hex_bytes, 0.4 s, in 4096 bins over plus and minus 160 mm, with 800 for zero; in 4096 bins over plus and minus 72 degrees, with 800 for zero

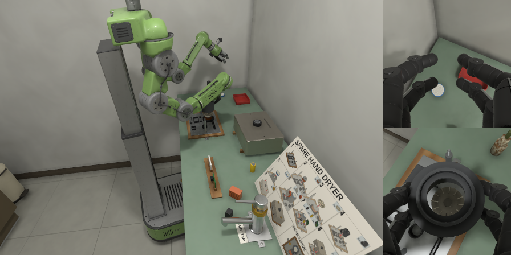R 56 659 1200, -34 79 50, 83 0 56, 76, tips 19 -47 147, 18 45 147, -18 45 147, -18 -47 147. L 203 489 1544, 62 71 34, 48 0 -88, 25, tips 19 20 147, 18 -20 146, -18 -20 147, -18 21 147. Base. Camera 807, -5 58 82, 100 8 0

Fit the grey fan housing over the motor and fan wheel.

7967FA89F80680B7F282D800800800800800800800800800800800800801805804800800800CE1800800800800800800800800800800800800800800800
